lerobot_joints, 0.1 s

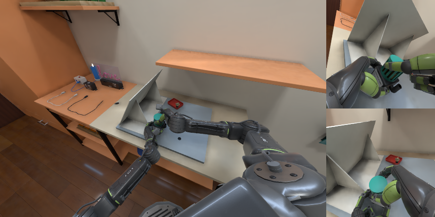R joints 40 53 -59 123 9 -76 127, 516 -203 118, 50 43 -75, 67 -75 2, 49, tips 19 15 124, 25 79 125, 7 79 125, -10 42 56, -22 42 51. L joints 27 -4 -65 80 -36 -51 140, 508 -187 55, 46 -78 -42, -86 -51 0, 60, tips 16 -10 124, 24 -86 125, 6 -85 126, -10 -43 56, -22 -42 51. Torso joints 433. Base. Head -25 42. Camera 98 -37 608, 67 -31 -67, -42 -91 0
{"right_j1.pos": 39.9, "right_j2.pos": 52.6, "right_j3.pos": -59.4, "right_j4.pos": 122.6, "right_j5.pos": 9.1, "right_j6.pos": -75.7, "right_j7.pos": 127.3, "right_grip.pos": 52, "right_thumb_x.pos": 19.2, "right_thumb_y.pos": 14.9, "right_thumb_z.pos": 124.5, "right_index_x.pos": 24.6, "right_index_y.pos": 79.3, "right_index_z.pos": 125.5, "right_middle_x.pos": 6.7, "right_middle_y.pos": 79.3, "right_middle_z.pos": 124.7, "right_ring_x.pos": -10.0, "right_ring_y.pos": 42.5, "right_ring_z.pos": 56.2, "right_little_x.pos": -21.8, "right_little_y.pos": 41.5, "right_little_z.pos": 51.2, "left_j1.pos": 27.4, "left_j2.pos": -3.8, "left_j3.pos": -64.9, "left_j4.pos": 80.4, "left_j5.pos": -36.3, "left_j6.pos": -51.3, "left_j7.pos": 139.9, "left_grip.pos": 63, "left_thumb_x.pos": 15.6, "left_thumb_y.pos": -10.4, "left_thumb_z.pos": 124.4, "left_index_x.pos": 23.8, "left_index_y.pos": -86.2, "left_index_z.pos": 125.0, "left_middle_x.pos": 5.6, "left_middle_y.pos": -85.3, "left_middle_z.pos": 125.6, "left_ring_x.pos": -10.3, "left_ring_y.pos": -43.1, "left_ring_z.pos": 55.9, "left_little_x.pos": -22.2, "left_little_y.pos": -41.7, "left_little_z.pos": 50.6, "t1.pos": 432.5, "forward.pos": 0.0, "left.pos": 0.0, "turn_left.pos": 0.0, "pan.pos": -24.7, "tilt.pos": 42.2}

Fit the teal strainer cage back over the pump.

{"right_j1.pos": 39.9, "right_j2.pos": 52.2, "right_j3.pos": -59.2, "right_j4.pos": 123.0, "right_j5.pos": 9.0, "right_j6.pos": -77.0, "right_j7.pos": 127.8, "right_grip.pos": 43, "right_thumb_x.pos": 19.1, "right_thumb_y.pos": 16.3, "right_thumb_z.pos": 124.5, "right_index_x.pos": 24.6, "right_index_y.pos": 78.9, "right_index_z.pos": 125.5, "right_middle_x.pos": 6.6, "right_middle_y.pos": 78.9, "right_middle_z.pos": 124.8, "right_ring_x.pos": -10.3, "right_ring_y.pos": 41.9, "right_ring_z.pos": 56.3, "right_little_x.pos": -21.5, "right_little_y.pos": 41.5, "right_little_z.pos": 51.1, "left_j1.pos": 27.4, "left_j2.pos": -3.8, "left_j3.pos": -64.9, "left_j4.pos": 80.3, "left_j5.pos": -36.1, "left_j6.pos": -51.2, "left_j7.pos": 139.9, "left_grip.pos": 54, "left_thumb_x.pos": 15.6, "left_thumb_y.pos": -11.9, "left_thumb_z.pos": 124.4, "left_index_x.pos": 23.9, "left_index_y.pos": -85.8, "left_index_z.pos": 125.0, "left_middle_x.pos": 5.7, "left_middle_y.pos": -84.9, "left_middle_z.pos": 125.6, "left_ring_x.pos": -10.6, "left_ring_y.pos": -42.5, "left_ring_z.pos": 55.7, "left_little_x.pos": -21.9, "left_little_y.pos": -41.7, "left_little_z.pos": 50.5, "t1.pos": 432.6, "forward.pos": -0.1, "left.pos": 0.0, "turn_left.pos": 0.0, "pan.pos": -24.7, "tilt.pos": 42.2}
